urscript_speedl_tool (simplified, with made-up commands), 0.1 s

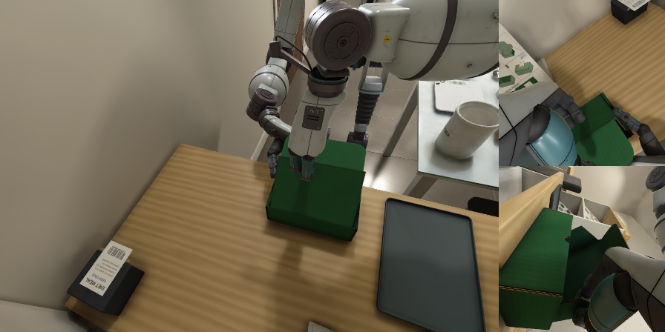R 15 535 379, -31 21 -93, 88 -29 -36, 2, tips 21 41 153, 29 56 153, 7 70 152. L 80 435 371, 15 91 38, 33 -41 85, 71, tips 21 -12 153, 30 -103 154, 6 -104 154. Base. Camera 1500, -10 79 60, 99 13 0

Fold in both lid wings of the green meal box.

right: speedl(in_tool([0.000, 0.000, 0.000, 0.00, 0.00, 0.00]), a=5)
right: rq_move(255)
right: set_thumb([0.000, 0.000, 0.000])
right: set_index([0.000, 0.000, 0.000])
right: set_middle([0.000, 0.000, 0.000])
left: speedl(in_tool([0.000, 0.000, 0.000, 0.00, 0.00, 0.00]), a=5)
left: rq_move(103)
left: set_thumb([0.000, 0.000, 0.000])
left: set_index([0.000, 0.000, 0.000])
left: set_middle([0.000, 0.000, 0.000])
set_base([0.000, 0.000, 0.00])
